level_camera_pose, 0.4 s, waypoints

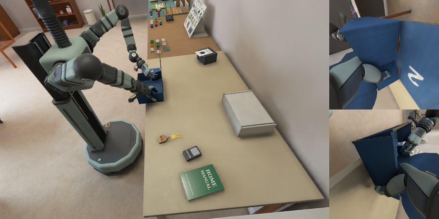R -116 655 722, 52 85 -9, 1 10 100, 41, tips 13 23 104, 18 78 105, 3 74 105, -11 69 102. L -125 648 946, 79 61 9, -10 -3 99, 0, tips 14 -35 104, 18 -45 106, 3 -43 104, -10 -42 100. Base. Camera 1462, -7 72 69, 100 9 0
R471664430552585491501510600041t500500500i500500500m500500500r500500500 L469662487579561509490497599000t500500500i500500500m500500500r500500500 B500500500

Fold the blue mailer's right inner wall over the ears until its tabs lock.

R471664430552585491501510599000t503530487i499477499m500488499r500499500 L469662486579561509490497599000t504470482i497521489m501508495r501503498
